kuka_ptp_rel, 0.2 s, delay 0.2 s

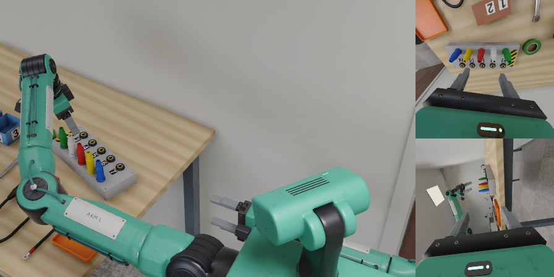R joints 57 -2 -90 93 -3 -5 -31, 401 364 69, 2 100 0, 0 0 -100, 76. L joints -18 90 37 60 94 -100 -62, 428 826 186, 21 -15 -97, 56 83 -1, 70. Torso joints 523. Camera -701 -144 1438, 66 32 -68, 43 -90 0

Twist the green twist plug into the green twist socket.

END
